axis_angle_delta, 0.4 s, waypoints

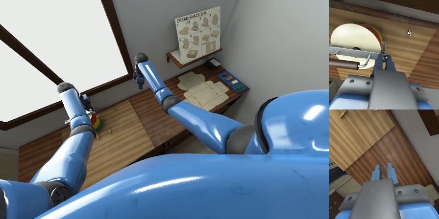R 668 14 318, 6 21 -98, 98 -20 1, 20. L 626 414 230, 0 0 -100, 28 -96 0, 13. Base. Camera 93 -18 933, 48 -13 -87, -25 -97 0

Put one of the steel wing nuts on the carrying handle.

right position: 0.1 0.1 0.0
left position: 0.1 -0.2 -0.1; rotation: 0.00 0.00 -1.00 39.3; gripper: 0.0
base: 0.0 0.0 0.0
